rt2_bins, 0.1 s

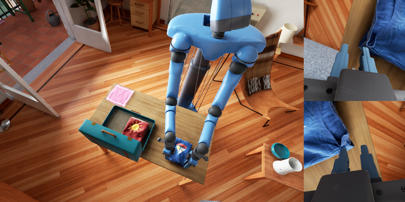R 696 -130 77, 33 11 -94, 91 -30 29, 24. L 725 15 78, 35 -24 -91, -93 2 -37, 24. Base. Camera 998 -238 1310, -52 -8 -85, -22 97 4

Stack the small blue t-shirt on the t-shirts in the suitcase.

0 126 128 129 134 130 116 182 126 129 129 122 132 140 183 128 128 128
